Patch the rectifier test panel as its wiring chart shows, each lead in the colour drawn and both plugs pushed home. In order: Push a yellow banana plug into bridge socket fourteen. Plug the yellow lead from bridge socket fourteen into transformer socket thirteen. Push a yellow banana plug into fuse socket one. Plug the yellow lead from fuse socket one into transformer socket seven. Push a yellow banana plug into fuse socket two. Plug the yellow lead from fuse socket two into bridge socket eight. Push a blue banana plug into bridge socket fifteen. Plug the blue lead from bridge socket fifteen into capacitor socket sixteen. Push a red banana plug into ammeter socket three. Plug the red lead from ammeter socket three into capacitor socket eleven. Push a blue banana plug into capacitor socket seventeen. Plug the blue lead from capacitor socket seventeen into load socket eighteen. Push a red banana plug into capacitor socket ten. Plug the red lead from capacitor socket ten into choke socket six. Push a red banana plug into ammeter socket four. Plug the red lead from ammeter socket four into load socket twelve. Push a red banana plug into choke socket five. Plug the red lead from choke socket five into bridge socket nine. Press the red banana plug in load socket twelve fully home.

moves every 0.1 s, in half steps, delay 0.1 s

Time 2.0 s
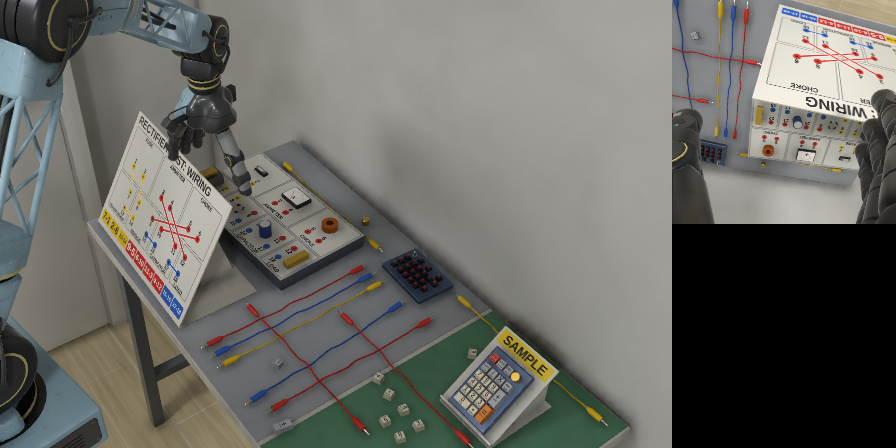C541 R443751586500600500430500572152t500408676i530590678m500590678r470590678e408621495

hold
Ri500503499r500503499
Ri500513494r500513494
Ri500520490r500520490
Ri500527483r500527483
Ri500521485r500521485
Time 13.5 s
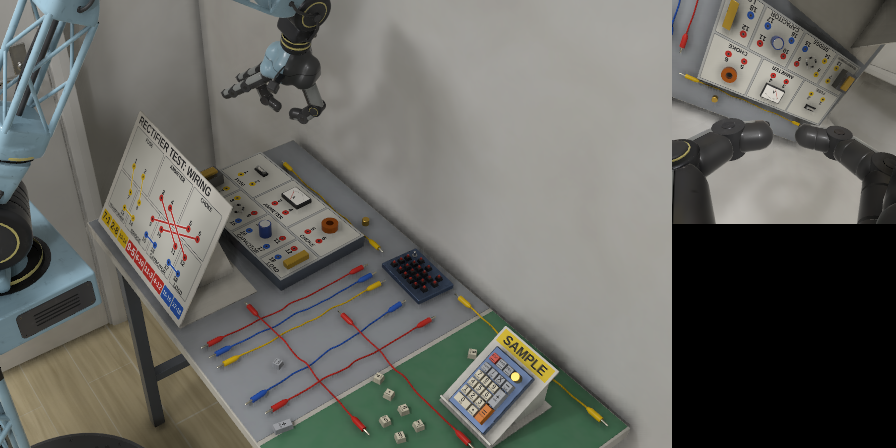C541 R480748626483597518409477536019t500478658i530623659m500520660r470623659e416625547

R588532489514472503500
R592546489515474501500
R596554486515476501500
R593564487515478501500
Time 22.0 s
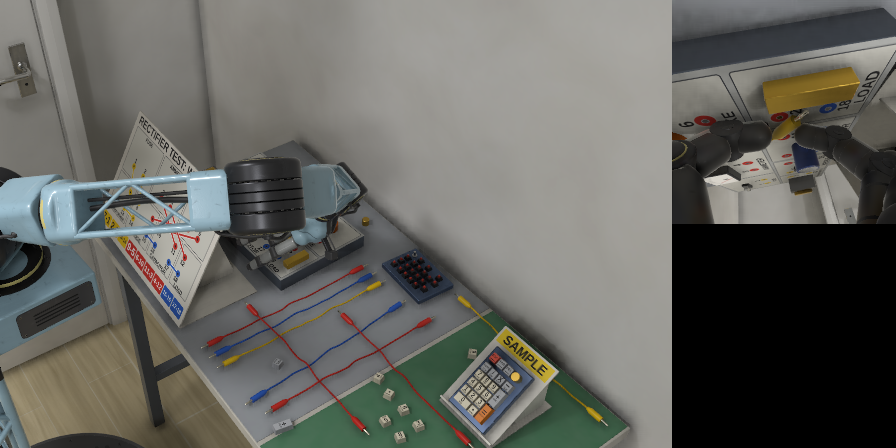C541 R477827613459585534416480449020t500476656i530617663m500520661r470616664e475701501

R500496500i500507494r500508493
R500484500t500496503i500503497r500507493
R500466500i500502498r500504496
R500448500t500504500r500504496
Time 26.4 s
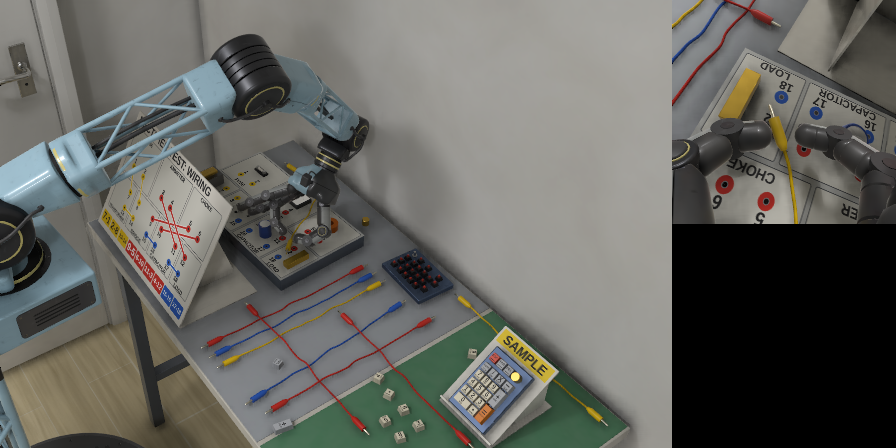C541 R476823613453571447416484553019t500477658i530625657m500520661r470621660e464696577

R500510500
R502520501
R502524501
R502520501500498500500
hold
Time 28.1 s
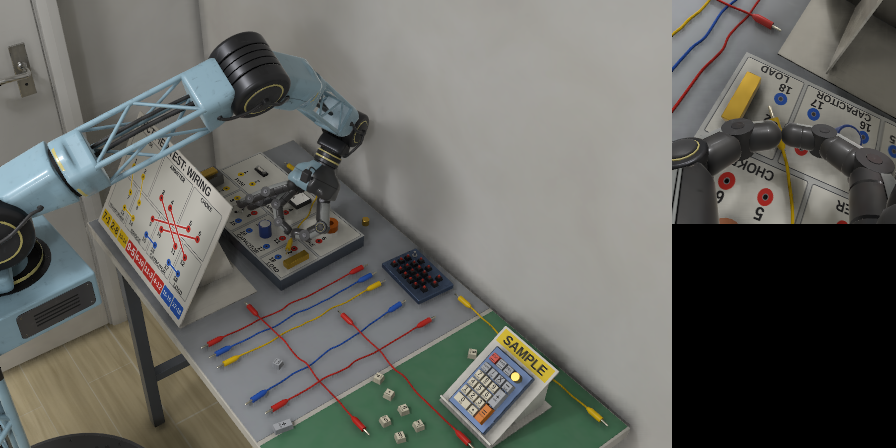C541 R477821614454571447416484552000t500487658i530625657m500507661r470625657e464694576

R500498500t500500499m500499499
R501492498t500497499m500502499
R500484500t500493500m500507499
R500480500t500491500m500511500
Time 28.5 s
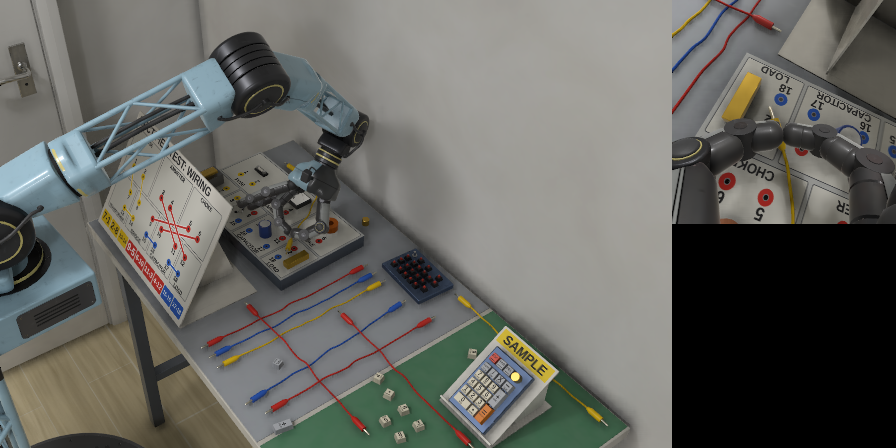C541 R477820613454571447416484552000t500486658i530625657m500509660r470625657e464693576

R500482500m500510500
hold
hold
hold
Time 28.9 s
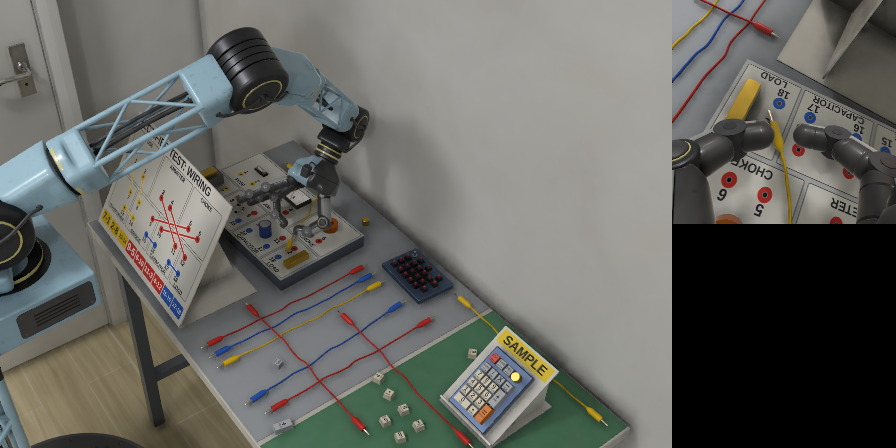C541 R477817613454571447416484552018t500478658i530625657m500520660r470625657e463692576

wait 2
R498508499
R497518501500502500500
R497528501
R498530499500502500500
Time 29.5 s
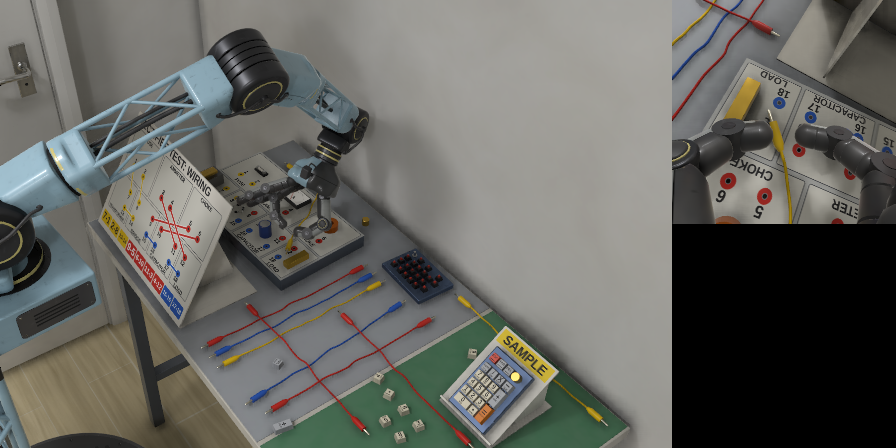C541 R476819614453571447416484553018t500478658i530625657m500520660r470625657e464694576

R498522499
hold
hold
hold
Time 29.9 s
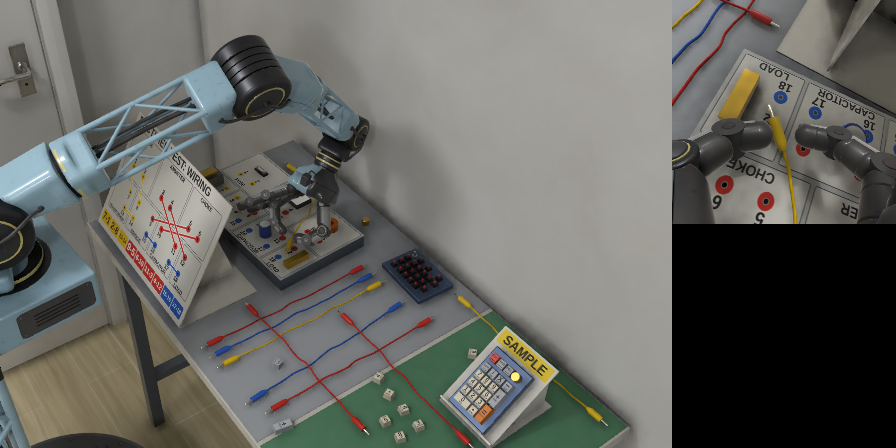C541 R476823614453571447417484553018t500478658i530625657m500520660r470625657e464696577

R500510500
R502520501
R502526501
R502522501
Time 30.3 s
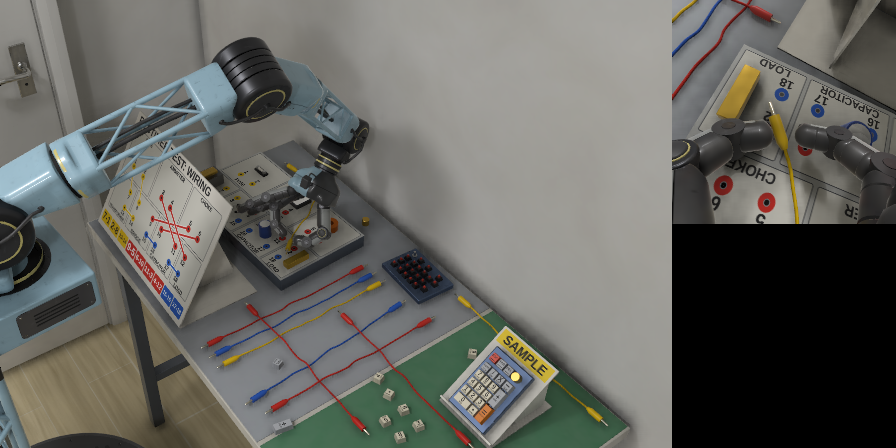C541 R477826614453571448417484553018t500478658i530625657m500520660r470625657e465698577

hold
R498506499
R497506501500498500500t500504501m500496500
Rt500505501m500495500
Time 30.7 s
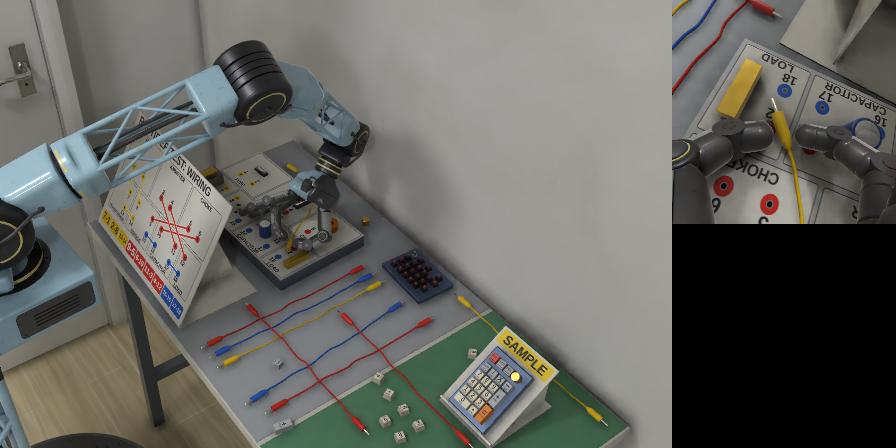C541 R477827613454571447417485553017t500479657i530625657m500519660r470625657e465699578

R497500501m500495500
R495492503t500504500m500495500
R496478501t500504500m500495500
R498462499t500504500m500495500
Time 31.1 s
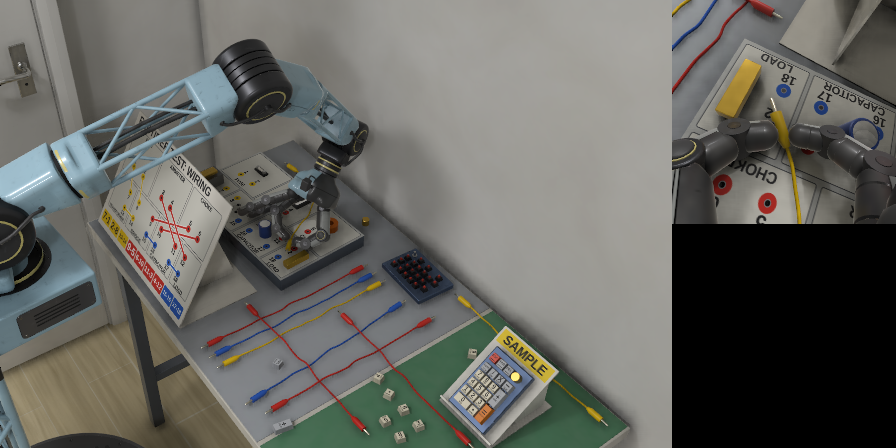C541 R476825614454571447416485553006t500483658i530625657m500513660r470625657e464698578

R501464498t500504500m500495500
R503480499t500504500m500495500
R501494498t500505500
Rt500502499m500499499
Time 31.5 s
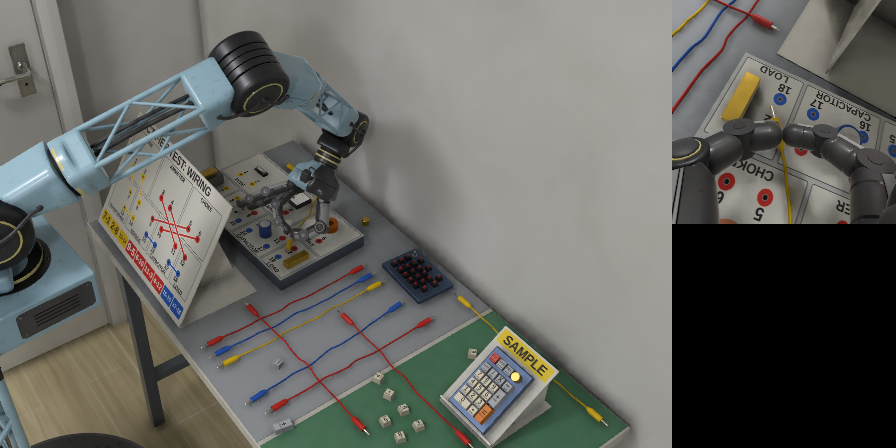C541 R477821614454571447416484552000t500487659i530625657m500508661r470625657e464694577

Rt500507495i500497503m500488493r500497503
Rt500510493i500495505m500482489r500495504
R500494500t500505496i500496503m500490493r500496503
R500486500t500496499i500500499m500504498r500501499
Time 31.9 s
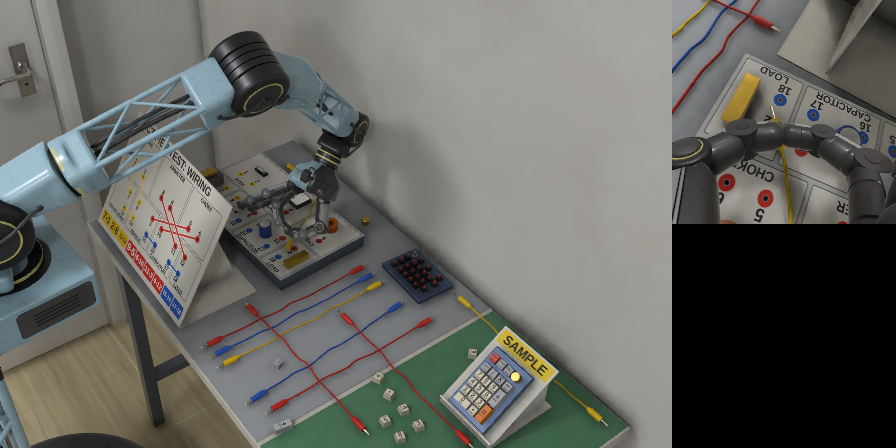C541 R476820613454571447416484553000t500489657i530621660m500506659r470620661e464694577

R500480500t500490500i500504496m500513500r500504496
R500482500t500490501i500503497m500513501r500504497
R500488500
Ri500503497
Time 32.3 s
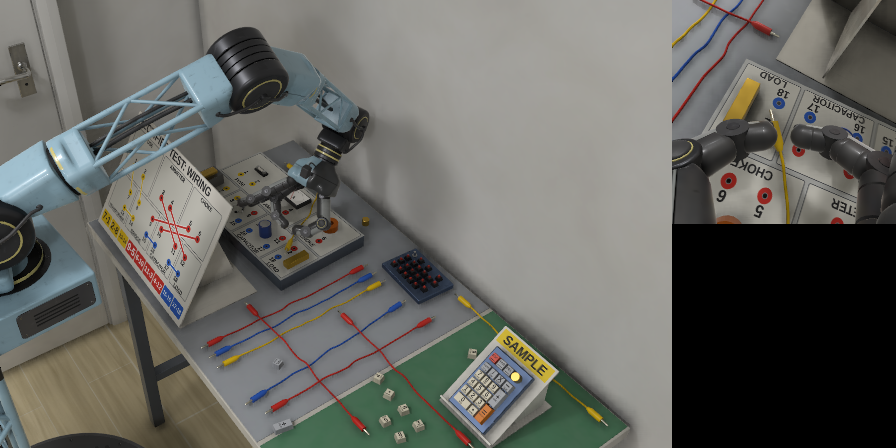C541 R477817613454571447416484552016t500480658i530617663m500519660r470625657e463692576

Ri500508493
hold
hold
R497508501500496500500
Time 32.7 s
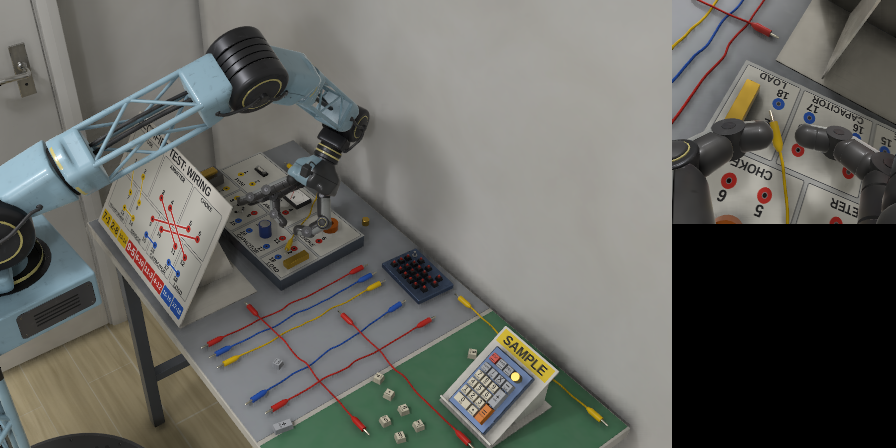C541 R476817613454571447416484553018t500478658i530622660m500520660r470625657e463691576

R497518501500490500500i500504496
R497528501500486500500
R498530499500486500500
R499522497500490500500
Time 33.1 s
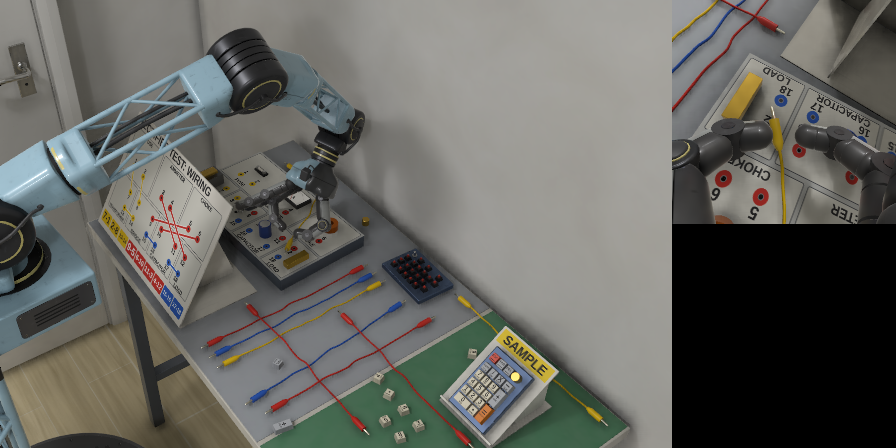C541 R476821614458571444413484546019t500478658i530622659m500520660r470625657e463694579

Ri500504496
hold
hold
R502510501
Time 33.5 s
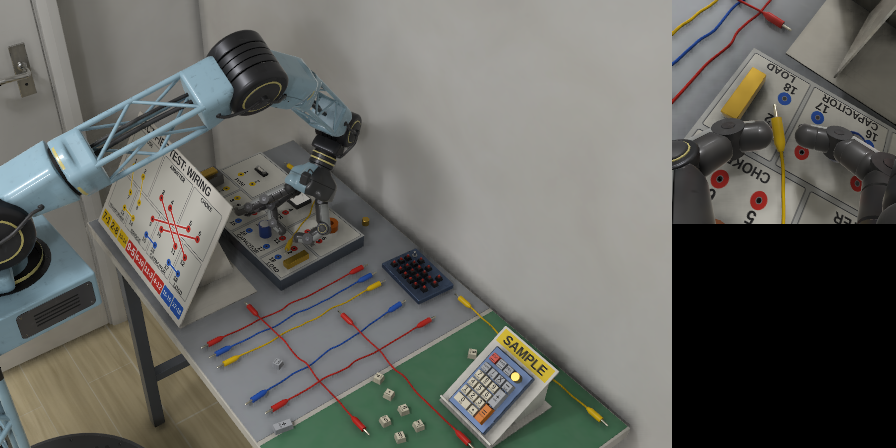C541 R476823613459571443412484544019t500478658i530622660m500520660r470625657e463695579

R502522501
R500526500
R500522500
Rm500502501
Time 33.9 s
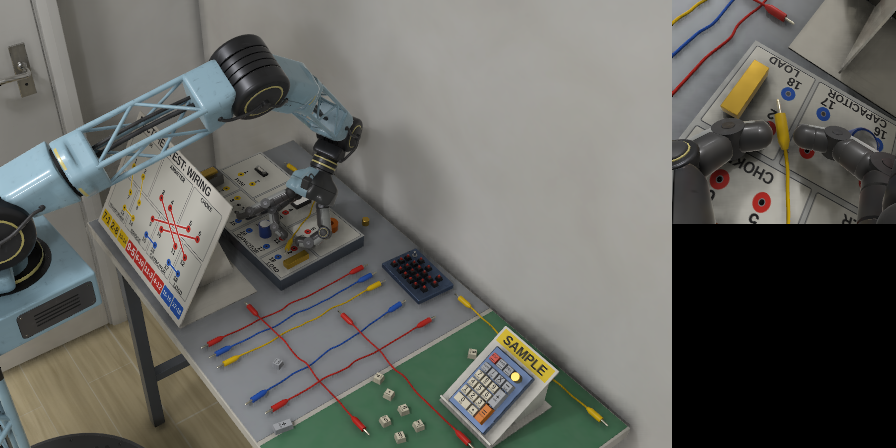C541 R477826613458571443412484544016t500478658i530622660m500518659r470625657e463698580

R496510501m500503502
R495506503t500503500i500503497m500499501
Rt500505500m500497501
R495502503m500496501
R495492503500498500500m500496500e501496496
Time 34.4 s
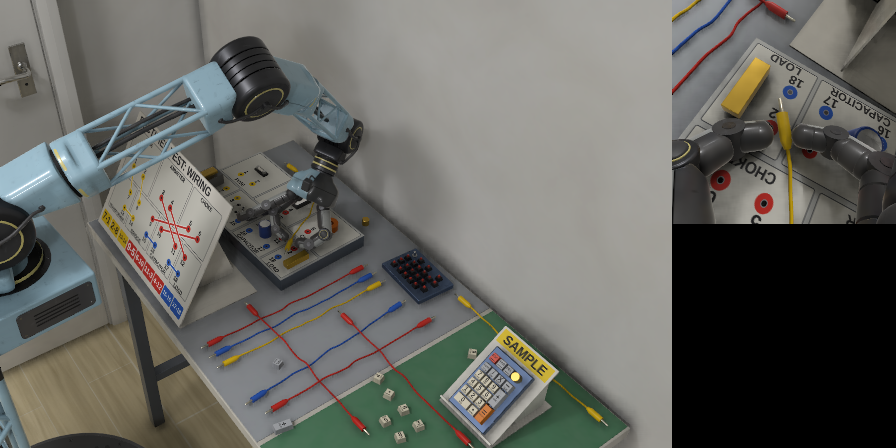C541 R477827613459571443412484544013t500480658i530621660m500516660r470625657e463698580

R496478501t500504500m500495500
R498462499t500504500m500496500
R501464498t500504500m500495500
Rt500504500m500496500
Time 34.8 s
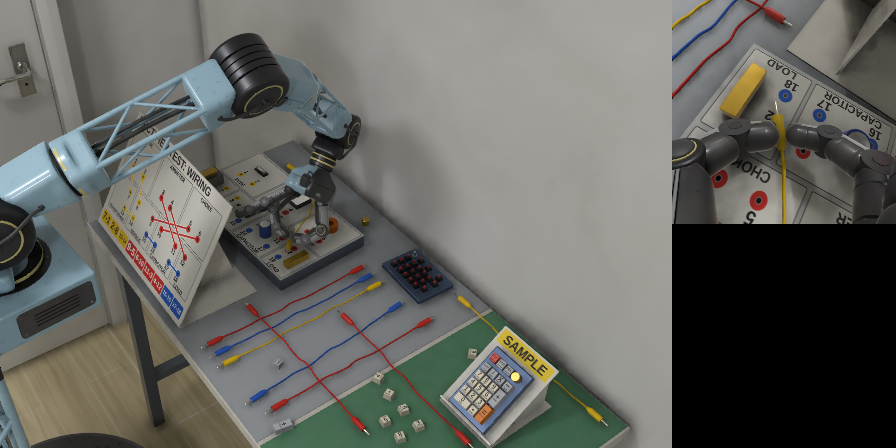C541 R476822614459571443411484544002t500485658i530621660m500510660r470625657e463694579

Rt500504500m500497500
R500500500t500504500
Rt500500499
Rt500507496i500501499m500487493r500498502
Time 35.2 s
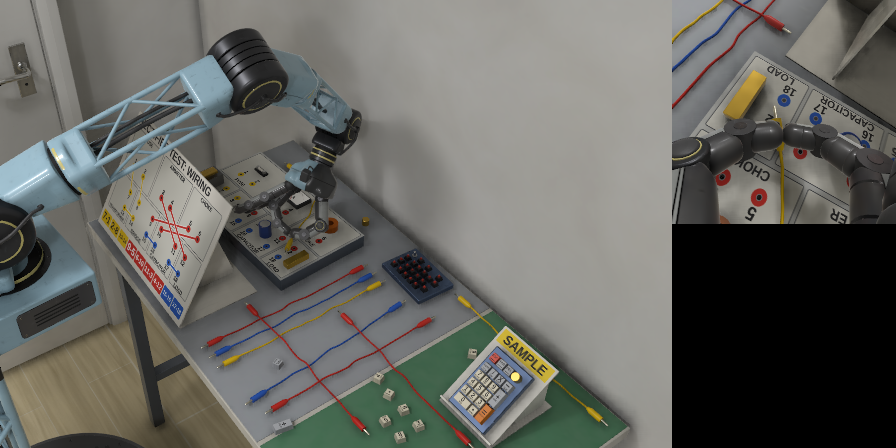C541 R476821613459571443411484544000t500488658i530621660m500508660r470625657e463694578

Rt500514491i500498502m500477484r500494505
R500496500t500511492i500499501m500481486r500495504
R500490500t500502496i500503497m500494494r500499500
R500484500t500492501i500505495m500509500r500504496
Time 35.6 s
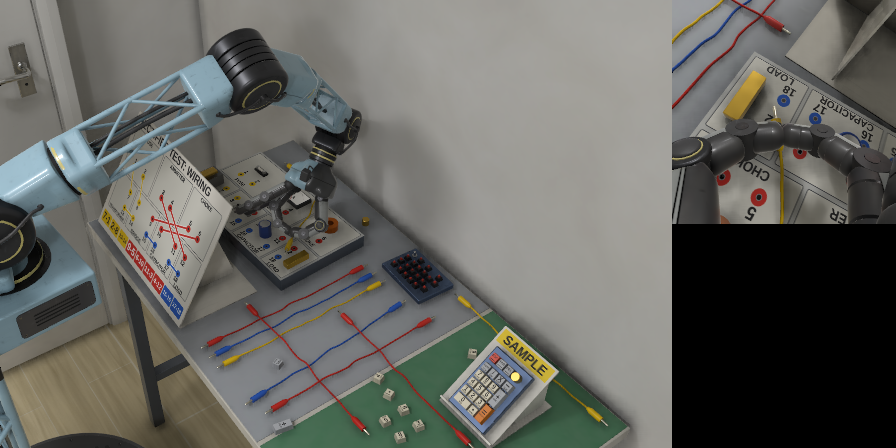C541 R476820613459571443411484544000t500489657i530619662m500506659r470619662e463693578

R500480500t500489501m500514501r500505496
R500484500t500491502i500503497m500513502r500504497
Ri500503497
R500498500i500503497
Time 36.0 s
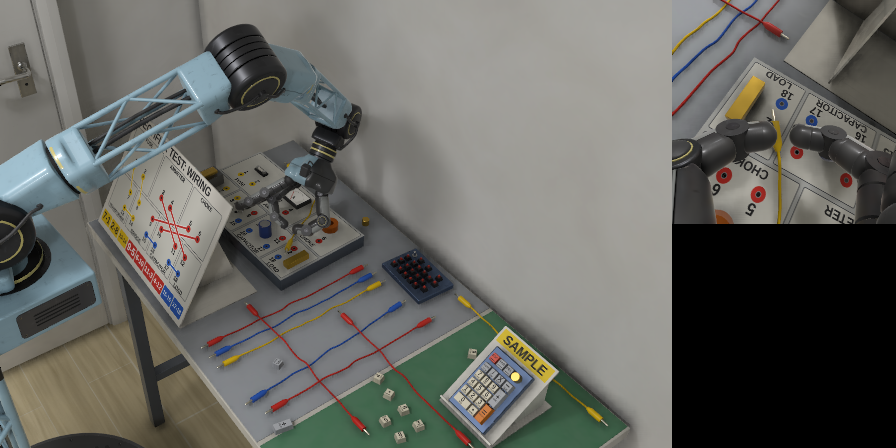C541 R476817613459571443411484544015t500479658i530618663m500518660r470625657e462691578

Ri500503497
hold
R500502500i500505496
R500512500500504500500i500506495
R501522498500508500500i500505496
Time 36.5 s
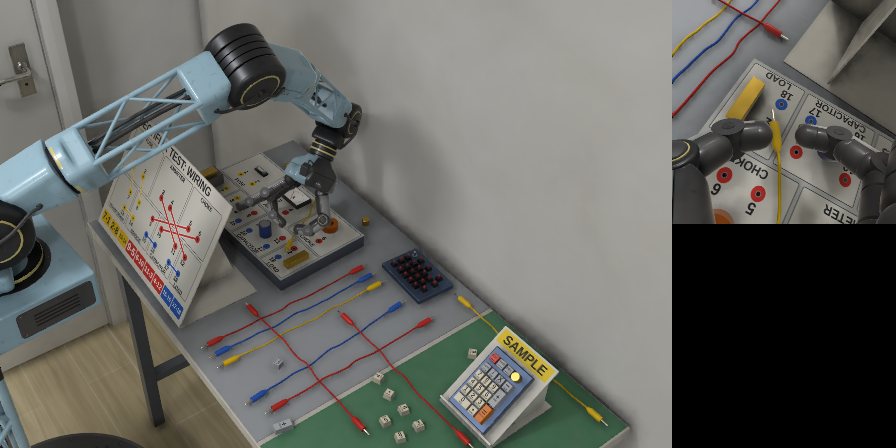C541 R476817614459571443411484544019t500478658i530617664m500520660r470625657e462692578

R501530498500510500500i500505496
R501530498500510500500i500505496
R498530499500510500500i500505496
R500526500500510500500
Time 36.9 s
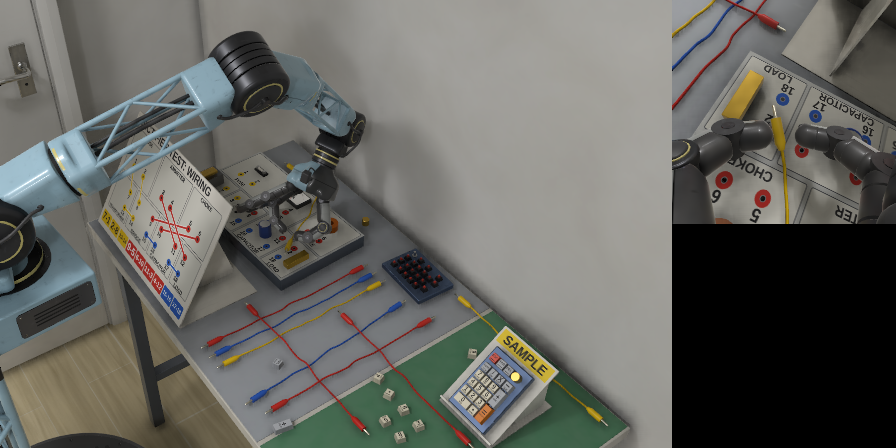C541 R476823613455571446415484550019t500478658i530622659m500520660r470625657e464696577

R500524500
R500522500
Ri500502498
hold
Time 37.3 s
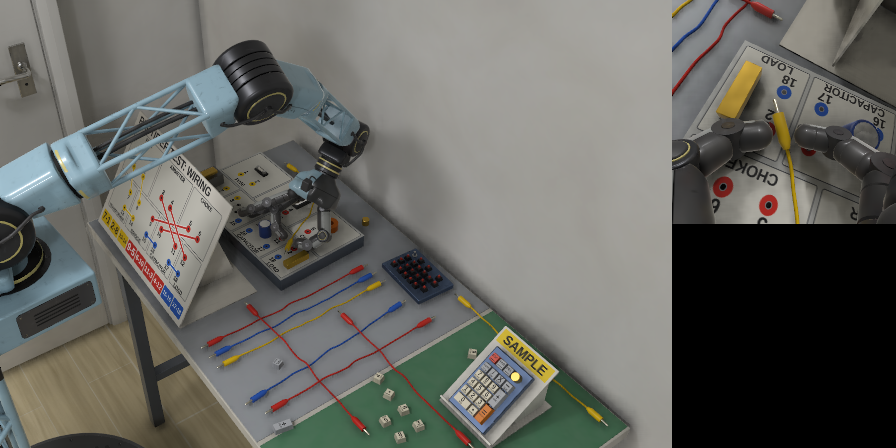C541 R477827613453571447417484553018t500478657i530623659m500519660r470625657e465699578

R497506503
Rt500499501i500503497
hold
Rt500503501i500502498m500497501
Rt500504501m500496501
Rm500495500
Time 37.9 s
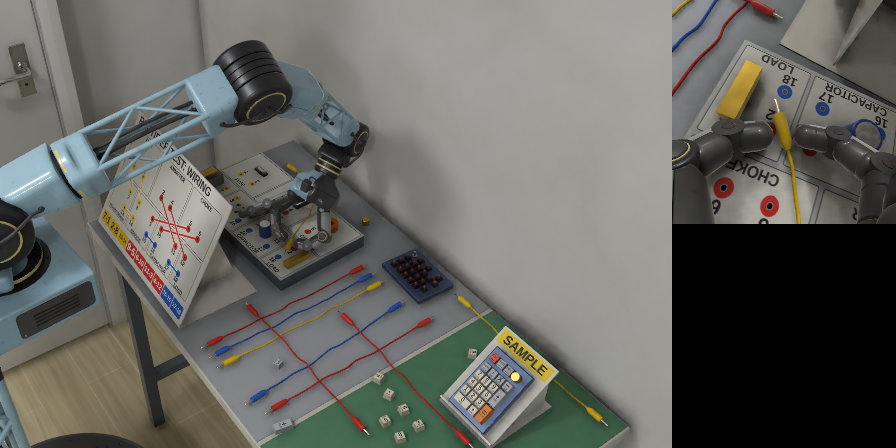C541 R477827613453571447417485553016t500479658i530622659m500518660r470625657e465699578

Rt500504500m500494499
Rt500504500m500494500
Rt500505500m500495500
Rm500501500
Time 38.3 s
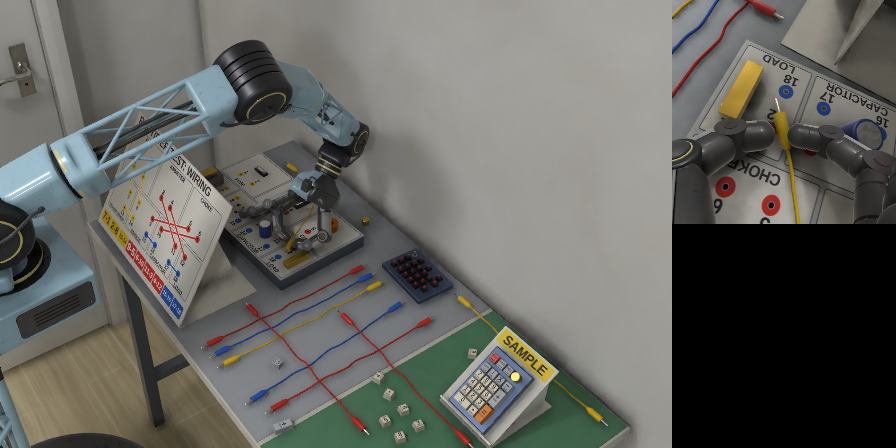C541 R477827613454571447417485553008t500480658i530622660m500512660r470625657e465699578

Rt500505500
Rt500505500
Rt500506499
hold
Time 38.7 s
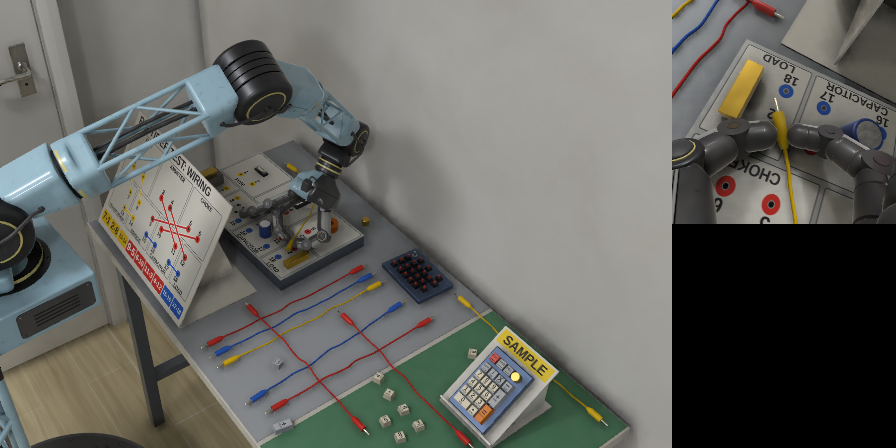C541 R477827613454571447417485553007t500483659i530622660m500513660r470625657e465699578

Rt500505499
R496506501t500502500
Rt500506496i500501499m500489494r500497503
R496502501t500512492i500498502m500478486r500494506
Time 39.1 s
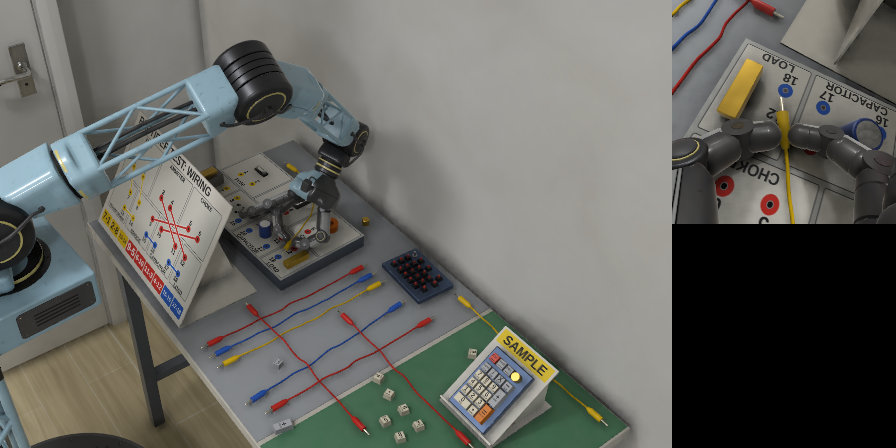C541 R477827613454571447417485553004t500486658i530622660m500513660r470625657e465699578

Rt500518488i500494505m500471479r500493506
R496500501i500492506r500492506
Rt500520487i500492506m500471480r500492506
Rt500520486i500493505r500492506
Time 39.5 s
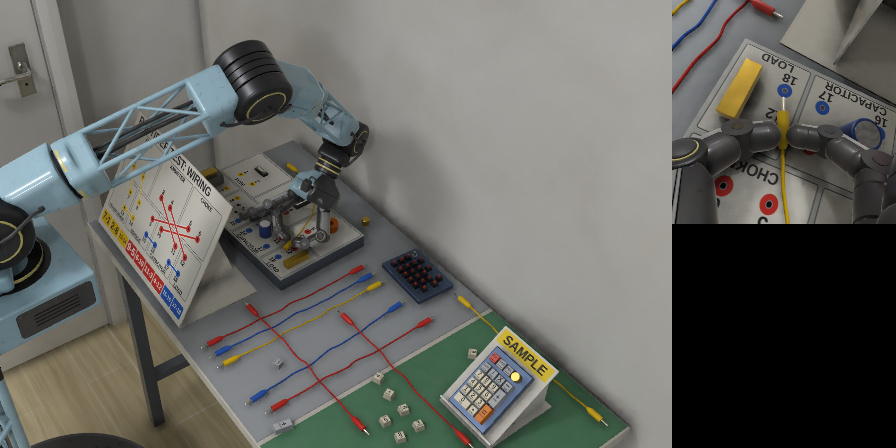C541 R476827614453571447416485553003t500485659i530614666m500512659r470617664e465699578

R499500497i500493505r500492505
R501494498500500500500i500494504r500492505
R501486498i500497502r500492505
R501470498r500492505
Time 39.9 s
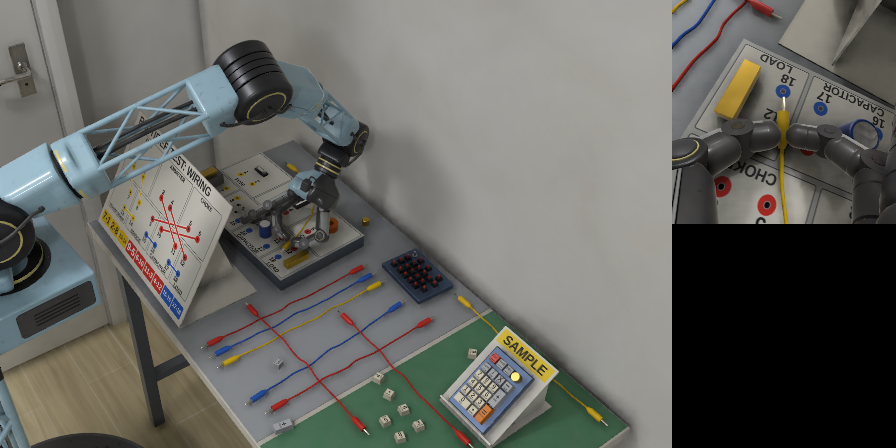C541 R476826613453571448417484553003t500485659i530607671m500512660r470611668e465698577

R498462499t500519486i500499500m500473481r500492505
R500468500t500516489i500498501m500477486r500492505
Rt500513491i500495503m500482489r500491504
Rt500510493i500494503m500486493r500493503
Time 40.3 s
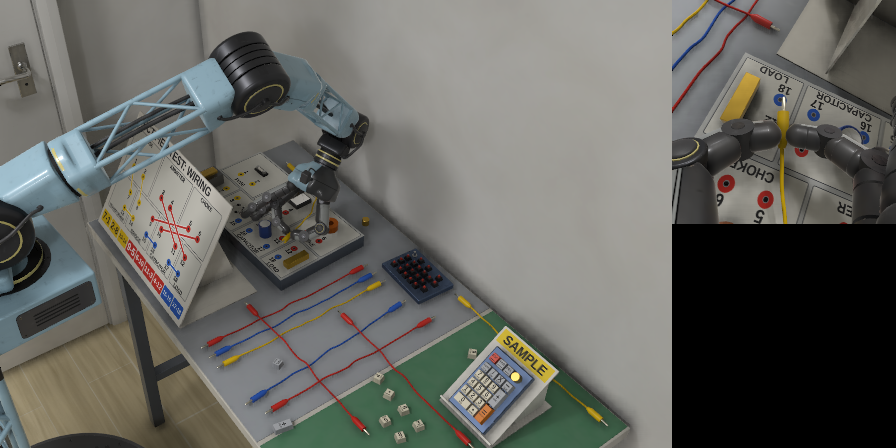C541 R476820613454571448416484553003t500485659i530605672m500512660r470601674e464694576

Ri500496502
Rr500497501
Ri500499500m500486492
hold
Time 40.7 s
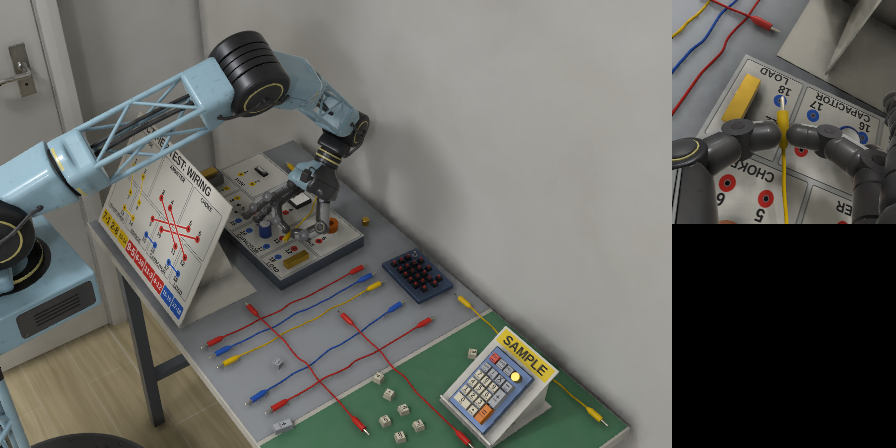C541 R476820613453571447417484553003t500485658i530600675m500512661r470594676e464694576

R499498502
R498472506501506490500i500497501r500501500
R497434514503516478500
R498404518506522468500t500511492i500497501m500484490
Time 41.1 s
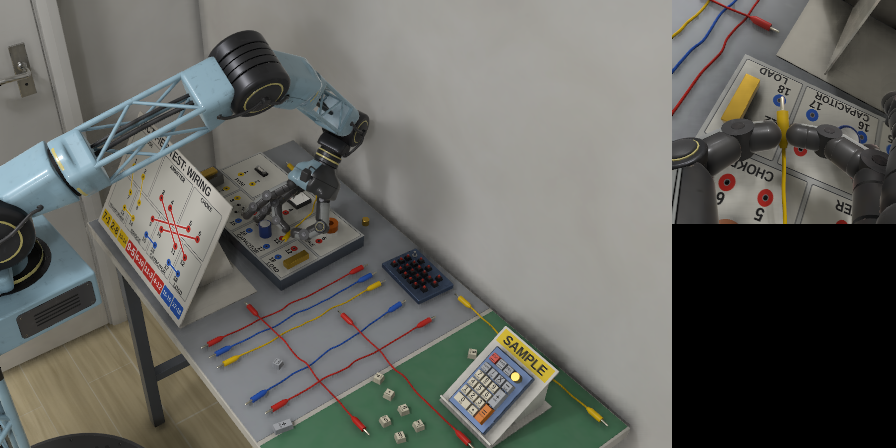C541 R476817614455573449417488555003t500485658i530597675m500512660r470594677e462687575

R497396520508524469500t500513491m500481488
R498400518508526469500t500515490m500478486e451390463
R498398518510528472500t500517488m500475483
R497400520510528472500t500519487m500473481
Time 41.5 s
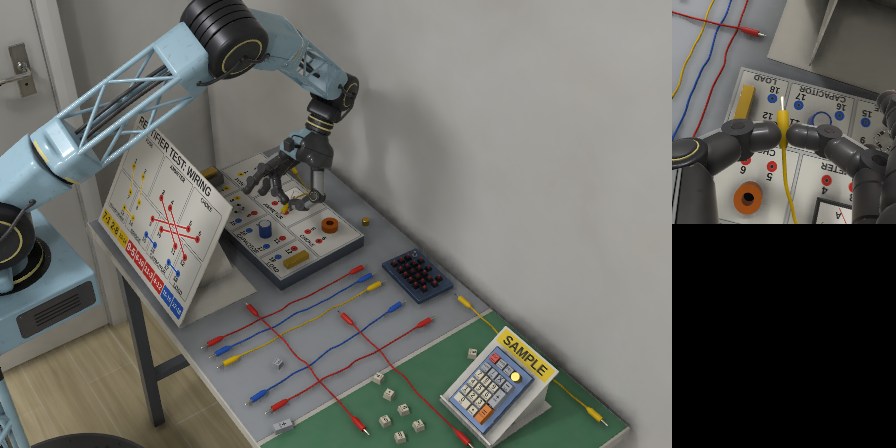C541 R476797618465585460427502568003t500485658i530595676m500512660r470594677e452664568

R498400525511526472500t500520486m500471479
R496404530511528474500
R497404533513528475500
R499410535512530477500
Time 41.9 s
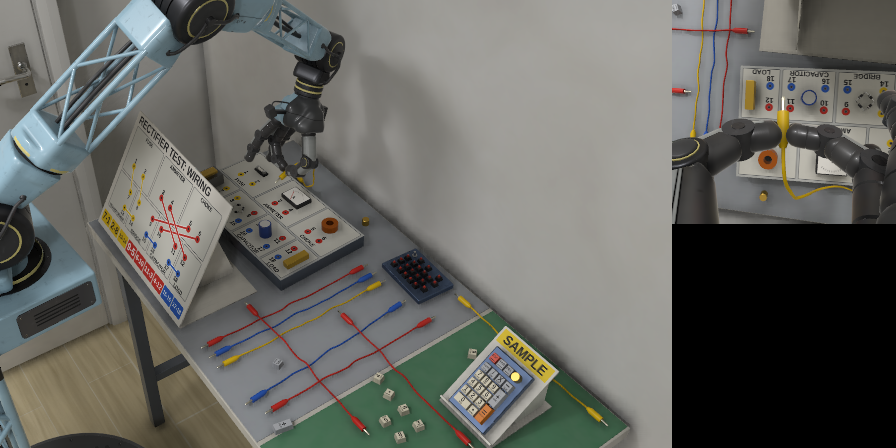C541 R476778624475593472443509582003t500486659i530595676m500512660r470594677e438646563

R499414535511530479500
R497422533511534480500
R499430529508536482500
R499436527508536484500
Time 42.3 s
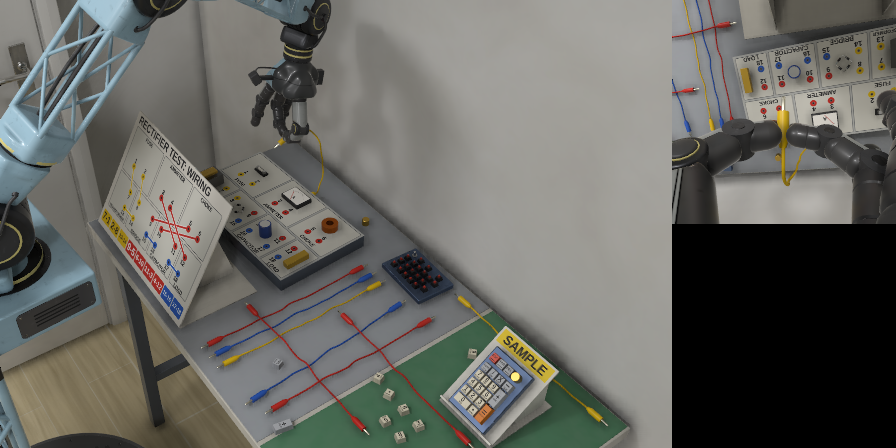C541 R476761631485598484464510593003t500486659i530595676m500512660r470594677e426635560

R499440527507536485500
R500442525508536488500
R500442525508538488500
R500442525508538488500
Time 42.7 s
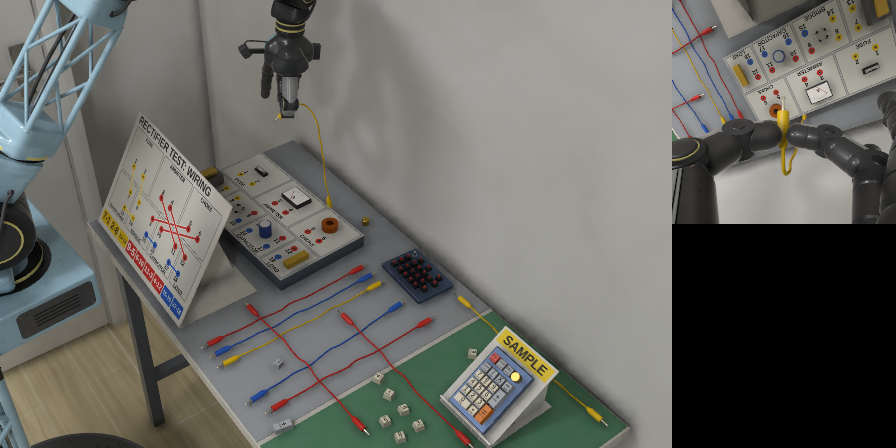C541 R476749636492599492490507599003t500486659i530595676m500512660r470594677e418629559

R498442525508538488500
R503446522508538490500
R508454522504538493500
R515464518502538494500
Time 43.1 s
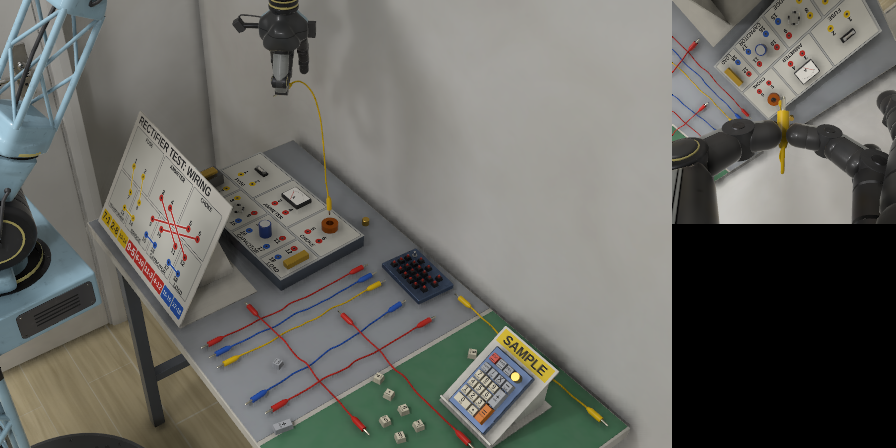C541 R476738641499600498517502598003t500486659i530595676m500512660r470594677e411625559

R518474515499540497500
R520484511499540497500
R522492510497540497500
R520502509497540497500
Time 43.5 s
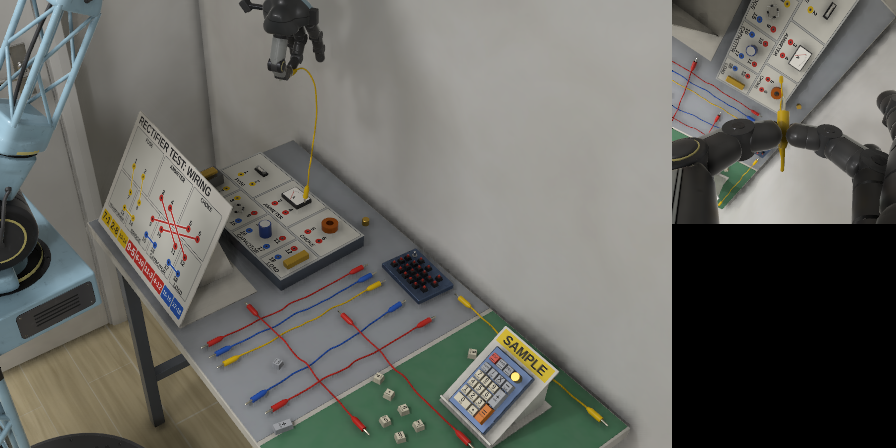C541 R480733644500600498544502590003t500486659i530595676m500512660r470594677e410626562

R516508508496540499500
R513514506497540497500
R509516505497540497500
R505516504497540497500
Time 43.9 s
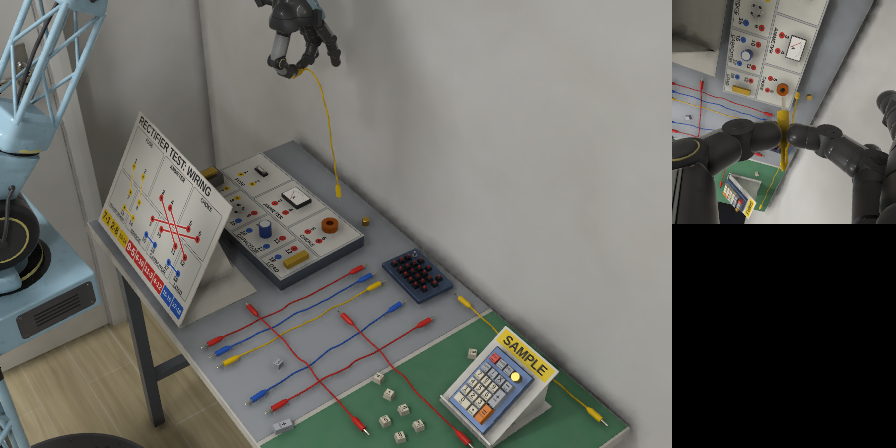C541 R483735646501600495567503574003t500486659i530595676m500512660r470594677e411628567

R504516501497540497500
R504512501497528497500
R500506500499512497500
R500500500
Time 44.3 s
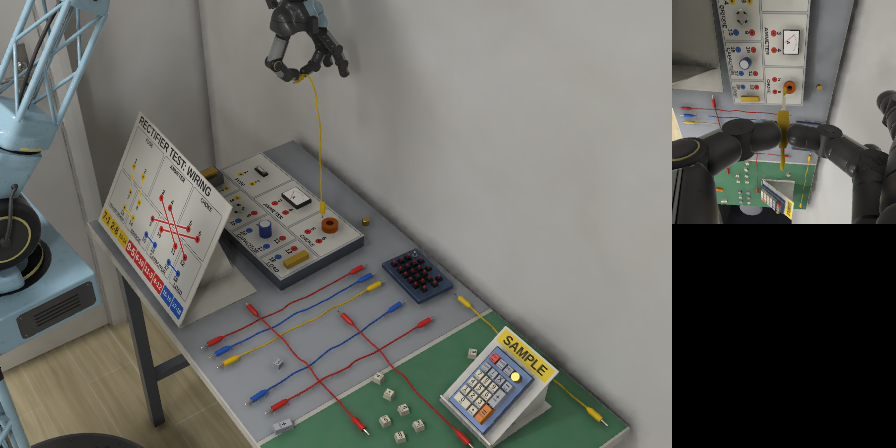C541 R484738646501600492583503556003t500486659i530595676m500512660r470594677e411629569

Rt500518486i500499501m500474482r500499500
Rt500515489i500495502m500479487r500496501
Rt500512491i500493503m500484490r500494502
R494510500496504499500t500510493i500497501m500486493r500498501
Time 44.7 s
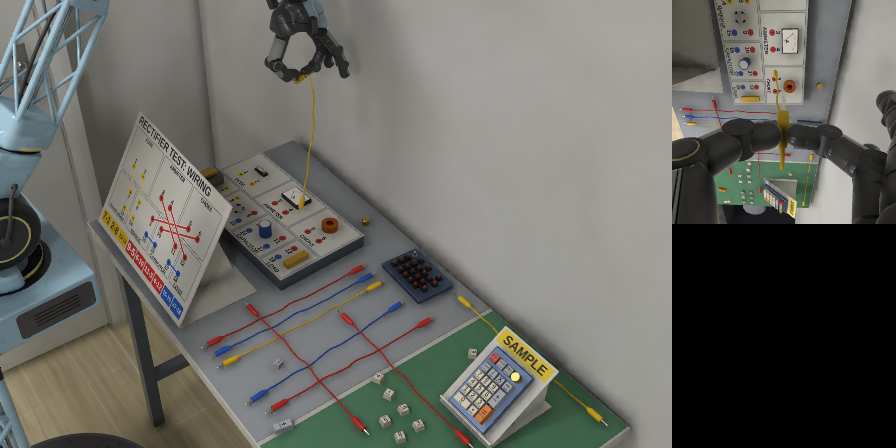C541 R484738646502600493583503556003t500486659i530592678m500512660r470592677e411629569

R478538501487510496500i500501499r500501500
R458562505479516493500i500503498m500486492r500503499
R434570507476518490500t500511492i500504499m500483490r500503499e484514547
R417560508477518488500t500513490i500503499m500480487e472508545
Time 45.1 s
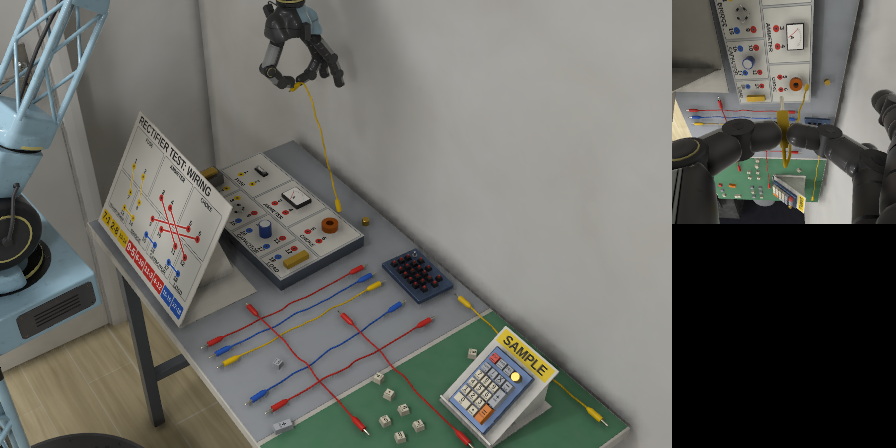C541 R479746647504598483587505549003t500486658i530592677m500512661r470592677e409632576

R403554505477516488500t500515489m500477485r500502499
R396554507477516488500t500517488m500474482
R398558508477516488500t500519486m500472479
R404566508477516488500i500501500m500471478
